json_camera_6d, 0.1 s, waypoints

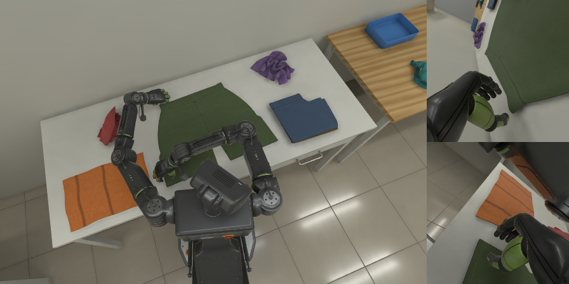R -225 174 1257, 1 46 89, -96 26 -12, 37, tips 15 23 124, 21 74 125, 4 76 125, -12 76 122, -27 78 109. L -293 -225 1458, -2 -1 100, -96 27 -2, 41, tips 15 -19 124, 21 -75 125, 4 -75 125, -12 -76 122, -27 -78 109. Base. Camera 2066, -2 -43 -90
{"right": {"position": [-0.225, 0.174, 1.257], "rotation": [0.289, 0.850, -0.440, -0.957, 0.264, -0.120], "gripper": 0.037, "thumb": [0.015, 0.023, 0.124], "index": [0.021, 0.074, 0.125], "middle": [0.004, 0.076, 0.125], "ring": [-0.012, 0.076, 0.122], "little": [-0.027, 0.078, 0.109]}, "left": {"position": [-0.293, -0.225, 1.458], "rotation": [0.271, 0.963, 0.012, -0.962, 0.271, -0.020], "gripper": 0.041, "thumb": [0.015, -0.019, 0.124], "index": [0.021, -0.075, 0.125], "middle": [0.004, -0.075, 0.125], "ring": [-0.012, -0.076, 0.122], "little": [-0.027, -0.078, 0.109]}, "base": [0.000, 0.000, 0.000]}

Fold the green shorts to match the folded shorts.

{"right": {"position": [-0.229, 0.185, 1.280], "rotation": [0.291, 0.849, -0.441, -0.957, 0.264, -0.122], "gripper": 0.037, "thumb": [0.015, 0.018, 0.124], "index": [0.021, 0.075, 0.125], "middle": [0.004, 0.075, 0.125], "ring": [-0.012, 0.076, 0.122], "little": [-0.027, 0.078, 0.109]}, "left": {"position": [-0.293, -0.218, 1.472], "rotation": [0.271, 0.963, 0.001, -0.962, 0.271, -0.020], "gripper": 0.041, "thumb": [0.015, -0.018, 0.124], "index": [0.021, -0.075, 0.125], "middle": [0.004, -0.075, 0.125], "ring": [-0.012, -0.076, 0.122], "little": [-0.027, -0.077, 0.110]}, "base": [0.000, 0.000, 0.000]}
